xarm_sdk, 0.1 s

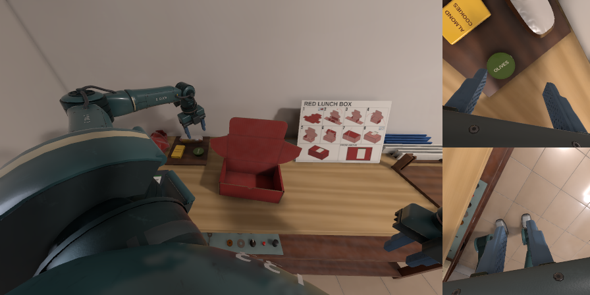R 458 -123 948, 0 1 -100, 2 -100 -1, 27. L 386 600 936, 16 5 -99, 99 -6 15, 74. Base. Head 49 40. Camera 85 64 1343, 50 58 -64, 76 -65 0
right.set_servo_cartesian([458.1, -123.2, 948.3, -179.5, 0.3, 1.4])
right.set_gripper_position(208)
left.set_servo_cartesian([386.4, 600.0, 936.5, 171.1, -3.3, 86.9])
left.set_gripper_position(570)
base.move(0.0, 0.0, 0.0)
head.move(49.2, 40.0)

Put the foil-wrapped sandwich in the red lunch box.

right.set_servo_cartesian([458.2, -123.3, 948.1, -179.5, 0.3, 1.4])
left.set_servo_cartesian([407.4, 639.3, 935.4, 169.0, -2.5, 107.5])
base.move(0.1, 0.0, 0.0)
